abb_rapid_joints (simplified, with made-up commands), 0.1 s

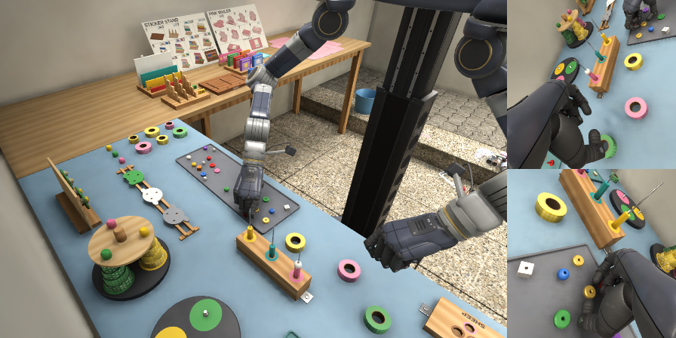R joints 54 43 -99 88 38 -44 7, 489 -96 804, 2 2 -100, 80 59 3, 14, tips 18 26 106, 17 67 108, 6 43 74, -10 40 66, -22 39 59. L joints 73 48 -70 95 72 -79 -40, 472 279 942, 1 -2 -100, -66 75 -2, 13, tips 17 -27 107, 18 -66 108, 6 -44 74, -10 -40 66, -22 -39 60. Torso joints 630. Base. Camera 907 356 1444, -53 -58 -62, -74 67 0
T_ROB_R: MoveAbsJ [54.1,42.9,-99.3,88.4,38.0,-43.9,7.4], v10, fine, tool0;
T_ROB_R: g_MoveTo 14.4;
T_ROB_R: Set_thumb [17.6,26.0,106.5];
T_ROB_R: Set_index [17.3,67.5,107.6];
T_ROB_R: Set_middle [5.8,43.2,74.1];
T_ROB_R: Set_ring [-10.3,40.3,65.7];
T_ROB_R: Set_little [-21.6,39.2,59.4];
T_ROB_L: MoveAbsJ [73.3,47.6,-70.0,94.7,71.9,-78.5,-40.4], v10, fine, tool0;
T_ROB_L: g_MoveTo 13.0;
T_ROB_L: Set_thumb [17.3,-27.1,106.8];
T_ROB_L: Set_index [17.8,-66.5,108.1];
T_ROB_L: Set_middle [6.4,-43.9,73.8];
T_ROB_L: Set_ring [-9.6,-40.0,66.3];
T_ROB_L: Set_little [-21.5,-38.7,59.8];
Set_torso [629.8];
Set_base [0.0,0.0,0.0];

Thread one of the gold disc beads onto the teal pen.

T_ROB_R: g_MoveTo 7.0;
T_ROB_R: Set_thumb [17.6,30.9,106.4];
T_ROB_R: Set_index [18.2,62.5,107.6];
T_ROB_R: Set_middle [5.7,43.3,74.2];
T_ROB_R: Set_ring [-10.4,40.5,65.8];
T_ROB_R: Set_little [-21.2,39.2,58.9];
T_ROB_L: Set_thumb [17.2,-27.2,106.8];
T_ROB_L: Set_middle [6.4,-43.9,73.6];
T_ROB_L: Set_ring [-9.6,-40.0,66.5];
T_ROB_L: Set_little [-21.4,-38.7,59.8];
Set_base [0.0,-0.1,0.0];
